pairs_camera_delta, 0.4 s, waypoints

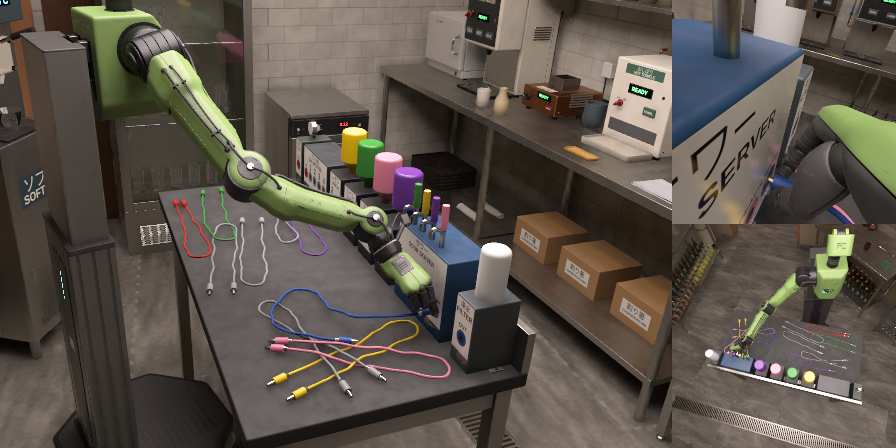R 201 183 1436, 37 82 45, 42 29 -86, 1, tips 13 37 123, 15 62 126, 7 45 63, -10 43 55. Base. Camera 845, 4 -90 -42

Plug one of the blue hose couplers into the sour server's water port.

position x=-6 y=+1 z=-1 rotation rx=-0.2 ry=-0.8 rz=-2.0 grip=+7 thumb thumb_x=-1 thumb_y=-5 thumb_z=+0 index index_x=+0 index_y=+4 index_z=+0 middle middle_x=+0 middle_y=+0 middle_z=+1 ring ring_x=+0 ring_y=-1 ring_z=+1 | base forward=+0 left=+0 turn_left=+0.1
